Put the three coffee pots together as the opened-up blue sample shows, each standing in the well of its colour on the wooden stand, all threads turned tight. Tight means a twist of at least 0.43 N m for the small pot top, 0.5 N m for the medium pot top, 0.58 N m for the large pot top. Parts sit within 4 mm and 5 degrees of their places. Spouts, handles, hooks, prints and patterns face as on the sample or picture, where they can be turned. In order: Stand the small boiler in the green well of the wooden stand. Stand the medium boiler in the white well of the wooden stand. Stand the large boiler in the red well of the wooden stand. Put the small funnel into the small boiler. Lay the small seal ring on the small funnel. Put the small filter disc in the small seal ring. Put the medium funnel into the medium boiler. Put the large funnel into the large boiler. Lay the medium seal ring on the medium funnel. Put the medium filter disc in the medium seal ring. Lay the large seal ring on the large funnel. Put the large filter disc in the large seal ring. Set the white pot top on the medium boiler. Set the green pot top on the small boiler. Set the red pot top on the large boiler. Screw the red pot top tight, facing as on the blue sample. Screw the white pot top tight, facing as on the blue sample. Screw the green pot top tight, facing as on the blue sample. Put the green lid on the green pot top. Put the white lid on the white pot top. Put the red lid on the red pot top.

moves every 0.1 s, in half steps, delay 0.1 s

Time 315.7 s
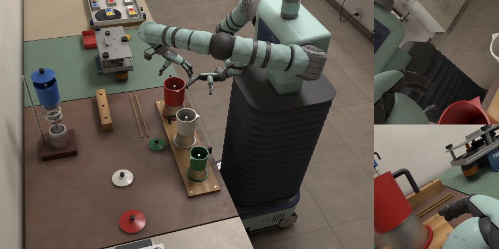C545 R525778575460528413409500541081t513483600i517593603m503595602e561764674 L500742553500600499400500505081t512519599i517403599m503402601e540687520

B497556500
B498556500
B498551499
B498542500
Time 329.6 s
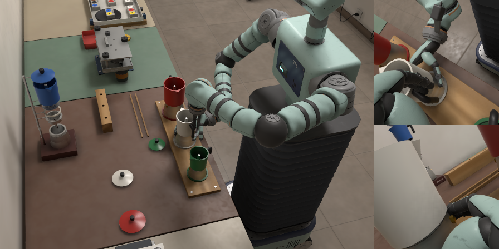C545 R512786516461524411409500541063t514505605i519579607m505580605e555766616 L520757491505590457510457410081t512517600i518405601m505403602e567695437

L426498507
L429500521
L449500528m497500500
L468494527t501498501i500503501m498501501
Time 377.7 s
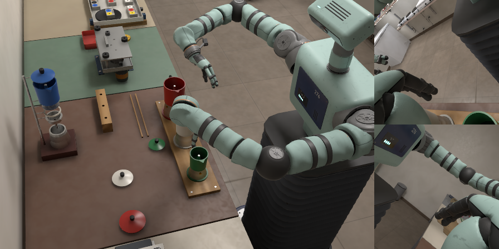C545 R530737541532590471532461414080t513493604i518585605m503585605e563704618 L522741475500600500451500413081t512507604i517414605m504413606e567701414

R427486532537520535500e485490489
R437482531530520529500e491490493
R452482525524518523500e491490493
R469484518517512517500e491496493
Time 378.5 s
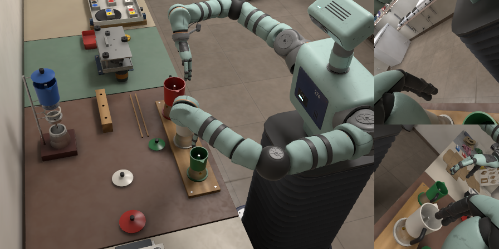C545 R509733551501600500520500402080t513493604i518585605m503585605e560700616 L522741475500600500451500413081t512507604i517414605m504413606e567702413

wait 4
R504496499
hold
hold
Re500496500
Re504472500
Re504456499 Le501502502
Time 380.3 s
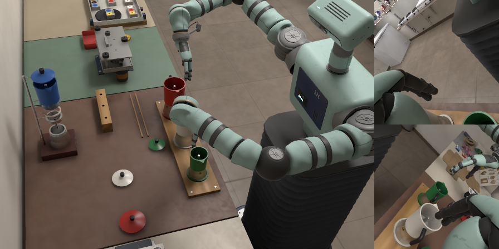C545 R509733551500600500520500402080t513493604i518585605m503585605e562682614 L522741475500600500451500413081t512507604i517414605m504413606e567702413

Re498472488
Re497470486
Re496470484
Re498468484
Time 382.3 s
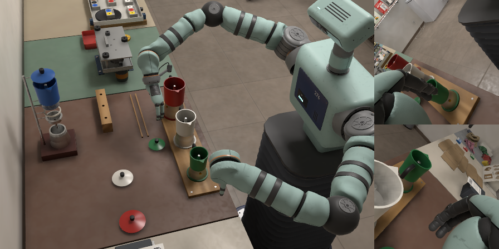C545 R484757514501600500525500403031t513518604i518560605m503562605e532686572 L537736423500600501501501400081t512507604i517414605m504413606e602701374

R499578496499498503500 L532486404499476498500
R501562502i500502500 L528488412500474500500
R503546503501498502500 L524490422498474501500
R503526503 L521490436497476499500
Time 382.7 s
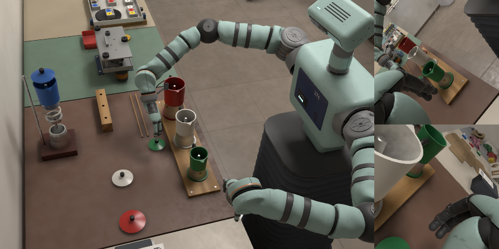C545 R482775511501600500527500404033t513517604i518562605m503562605e529699566 L543734401500600501520501402081t512507604i517414605m504413606e617697369

L517492455499478498500
L509496477500486500500
hold
L501496504
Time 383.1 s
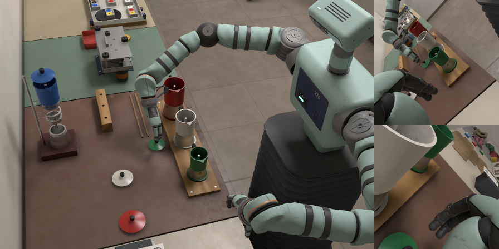C545 R483778511500600500528500404033t513517604i518562605m503562605e529701565 L546733390500600500535500406081t512507604i517414605m504413606e624695367

L501496504
hold
hold
R501496504 L501496504
L502496506
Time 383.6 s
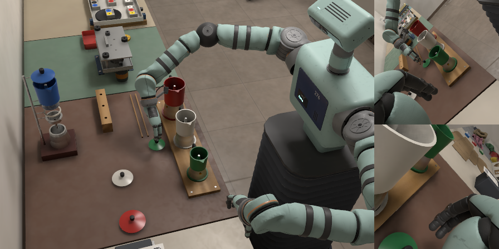C545 R482778511500600500528500404033t513517604i518562605m503562605e529701565 L546733390500600500535500406081t512507604i517414605m504413606e624695367

hold
hold
hold
R504510505
R505524507
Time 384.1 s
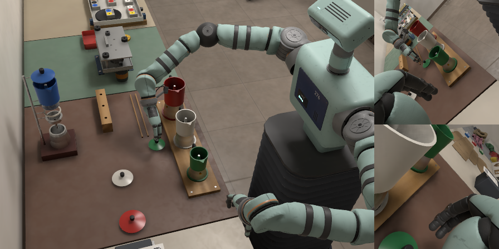C545 R482778512500600500528500404033t513517604i518562605m503562605e529701565 L546733391500600500535500406081t512507604i517414605m504413606e624695367

R504532505
R503534503
R503528503
R503522503
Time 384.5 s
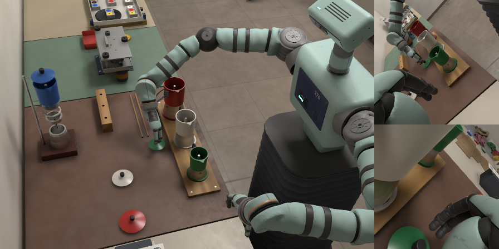C545 R483785512500600500528500404033t513517604i518562605m503562605e529706564 L546733391500600500535500406081t512507604i517414605m504413606e624695367

R503512501
R503506501
hold
R503498501
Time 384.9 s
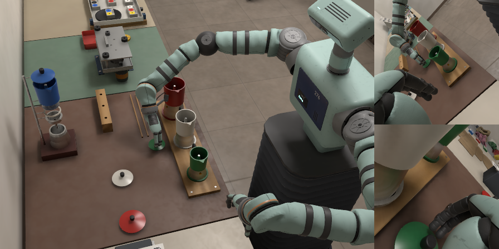C545 R483789512500600500528500404033t513517604i518562605m503562605e529709563 L546733391500600500535500406081t512507604i517414605m504413606e624695367

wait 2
Rt500503500i500498500m500497500
Rt500505500i500495500m500495500
Rt500505500m500495500
Rt500505500i500495500m500495500
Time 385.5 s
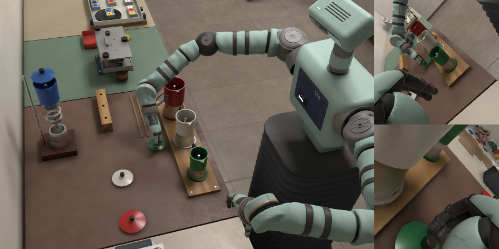C545 R483790512500600501528500404027t513520604i518559605m503558605e529709563 L546733391500600500535500406081t512507604i517414605m504413606e624695367

Rt500504500i500495500m500495500
Rt500504500i500495500m500495500
Rt500504500i500495500m500495500
Rt500504500i500495500m500495500
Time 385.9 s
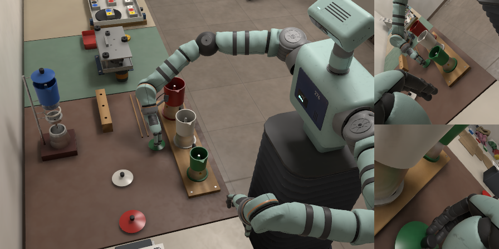C545 R483789512500600500528500404016t513524605i518553605m503552605e529709563 L546733391500600500535500406081t512507604i517414605m504413606e624695367

Rt500504500i500495500m500494500
Rt499500500i500499500m500494500
Rm500494500
Rt500505499i500496499m500499499
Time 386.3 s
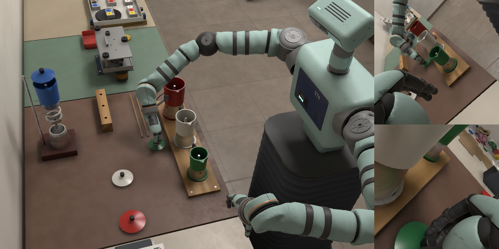C545 R483789512500600500528500404011t513525605i518551606m503547606e529709563 L546733391500600500535500406081t512507604i517414605m504413606e624695367

Rt501511497i500493498m500499498
Rt501512497i499492498m500499498
Rm500497499
Ri499491497
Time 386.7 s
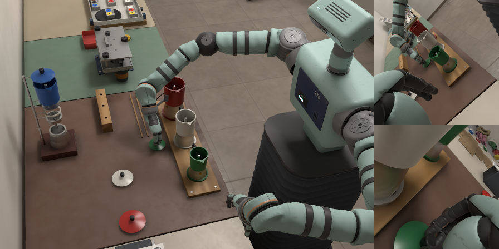C545 R483789512500600500528500404008t512527605i518550606m503545605e529709563 L546733391500600500535500406081t512507604i517414605m504413606e624695367

Rm500498499
R503490501
R503482501
R503468503500498500500
R503454503500496500500
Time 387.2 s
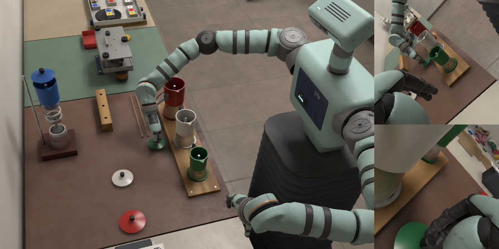C545 R483787512500600501528501404008t512527605i518550606m503545604e529708564 L546733391500600500535500406081t512507604i517414605m504413606e624695367

R503438501498496501500
R503424501500496500500
R503410501499494498500
R503400501499494498500t502511497m501500500
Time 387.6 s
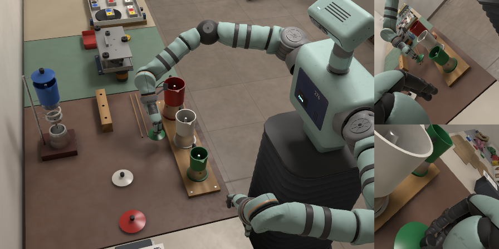C545 R483773512500600500531500405008t512527605i518550606m503545604e529699567 L546733391500600500535500406081t512507604i517414605m504413606e624695367

R503396501500496500500t502512496i499491497
R507398497500496500500t503513496i499490496m500499500
R527414481500494500500t503514495i499489496m500498499e509444496
R547434461
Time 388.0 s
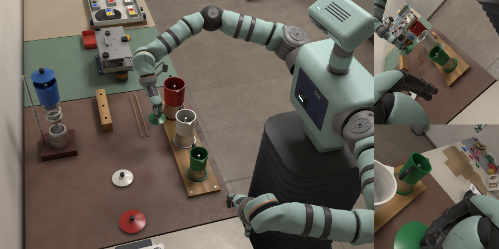C545 R484751511499600500535500406008t512528604i517550606m504545605e531686569 L546733391500600500535500406081t512507604i517414605m504413606e624695367

R563466446499496498500
R572496436499494498500i500488496
R575510433500494500500
R576514435500496500500
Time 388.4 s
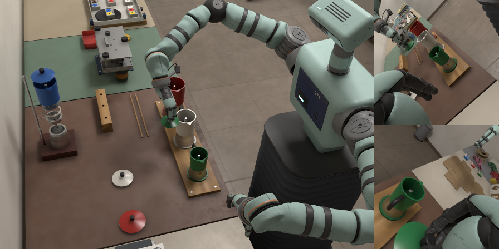C545 R498746498500600500538500408007t512528604i518550606m504545605e534677568 L546733391500600500535500406081t512507604i517414605m504413606e624695367

R576514435499496498500
R574514435499496498500
R568512442500496500500
R560510449498494501500
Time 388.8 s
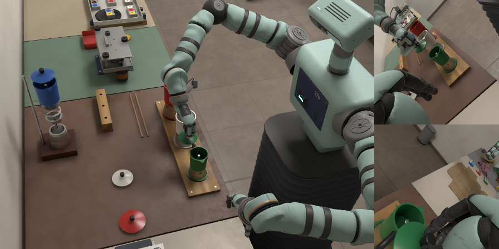C545 R514750483500600501541501409007t512529604i519551606m504545604e533675562 L546733391500600500535500406081t512507604i517414605m504413606e624695367

R545512461497494499500i498487495m500499500
R531514475
R517508489500498500500
hold
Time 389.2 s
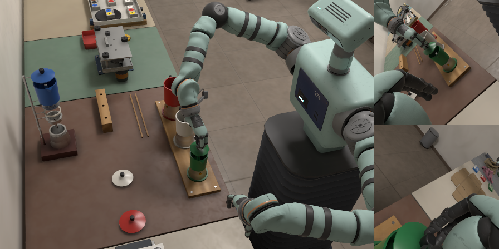C545 R522753475500600500544500410007t512529604i519551606m504545605e533675555 L546733390500600500535500406081t512507604i517414605m504413606e624695367

hold
hold
hold
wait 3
R498512507497500497500
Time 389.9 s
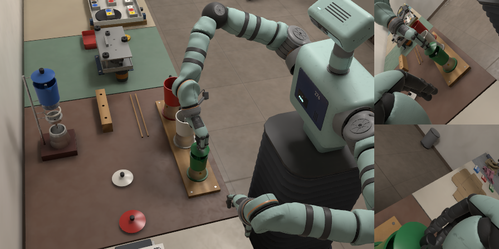C545 R522753475500600500544500410007t512529604i519551606m504545605e533675554 L546733390500600500535500406081t512507604i517414605m504413606e624695367

R497524508495500493500
R498520507
R500514504
R501508504
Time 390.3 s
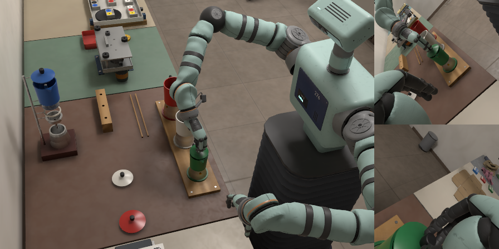C545 R522758475503600498544497410007t512529604i519551606m504545605e531679555 L546733391500600500535500406081t512507604i517414605m504413606e624695367

R503504503t503513496i498486494m500500501
R503502501
hold
R501496504498500501500
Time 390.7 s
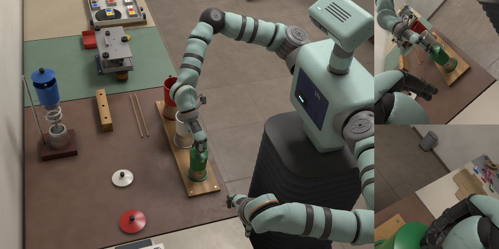C545 R522759475503600499544497410008t512528604i517550606m504545606e531681555 L546733390500600500535500406081t512507604i517414605m504413606e624695367

R501496504
Rt503510497i500490497m500499499
Rt501504499i500497499m500500499
R501496502t500499500i500501500m500501500
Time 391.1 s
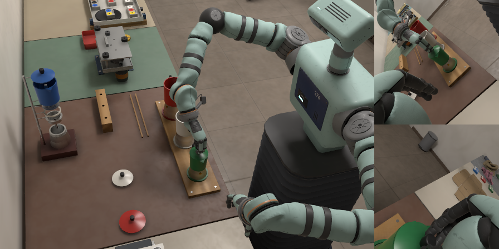C545 R522759475503600498544497410008t513528604i518550606m503545606e531681555 L546733391500600500535500406081t512507604i517414605m504413606e624695367

R501494502m500502501
Rt500498500i500501500m500502501
R503494503t500498500i500502500m500503500
R503492503t500494500i500505500m500507500
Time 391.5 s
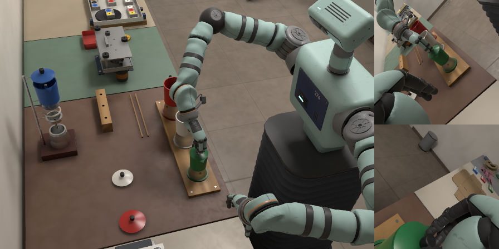C545 R522759475503600498544497410012t512525605i517552606m503547606e531681555 L546733391500600500535500406081t512507604i517414605m504413606e624695367

R501486504t500490500i500510499m500514499
R501478504t500492500m500513500
R501468502
R500460506i500502500m500504500
